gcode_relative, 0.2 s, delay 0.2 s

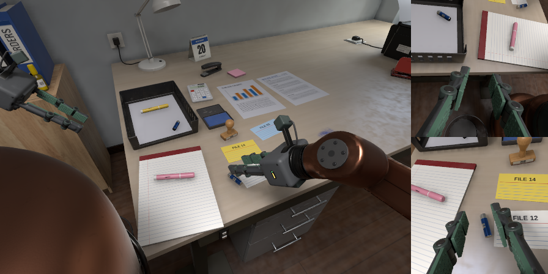R 530 -205 91, 33 65 -68, 89 -46 0, 40. L 443 256 176, 33 -60 -73, -87 -49 0, 35. Camera 163 -265 517, 68 31 -67, 39 -92 -3

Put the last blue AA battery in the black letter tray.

G4 P0
